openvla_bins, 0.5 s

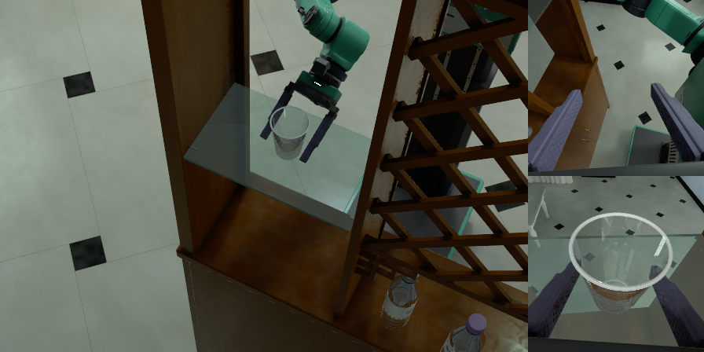R 41 -60 1521, -51 86 4, -81 -50 31, 80. L 450 -364 1585, -76 24 61, 15 -84 52, 80. Camera 1695, 1 -54 -84

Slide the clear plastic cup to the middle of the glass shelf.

162 77 137 128 128 128 255 128 128 128 128 128 128 255
